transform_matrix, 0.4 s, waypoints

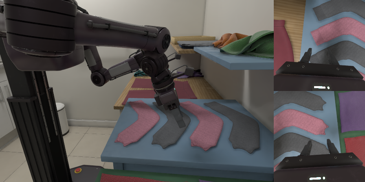R 559 -155 230, 42 0 -91, 0 -100 0, 52. L 557 151 229, 42 0 -91, 0 -100 0, 52. Base. Camera 490 -664 510, -14 93 -33, 99 13 -4
right matrix: 0.908 -0.002 0.418 0.559 -0.001 -1.000 -0.002 -0.155 0.418 0.002 -0.908 0.230; gripper: 0.052
left matrix: 0.909 -0.003 0.417 0.557 -0.002 -1.000 -0.003 0.151 0.417 0.002 -0.909 0.229; gripper: 0.052
base: 0.000 0.000 0.000

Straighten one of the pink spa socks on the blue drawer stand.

right matrix: 0.907 -0.001 0.422 0.631 0.000 -1.000 -0.001 -0.146 0.422 0.001 -0.907 0.201
left matrix: 0.907 -0.004 0.421 0.626 -0.002 -1.000 -0.005 0.139 0.421 0.004 -0.907 0.200; gripper: 0.053
